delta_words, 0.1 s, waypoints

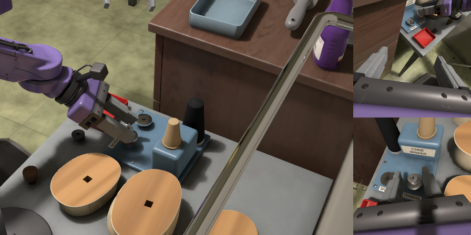R -53 770 787, 78 62 -6, -7 0 -100, 40. L -69 679 1100, 8 56 -82, -97 -14 -20, 94. Camera 838, 4 68 73, 100 -6 0

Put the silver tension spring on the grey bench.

R down 1 tipleft 1 L right 0
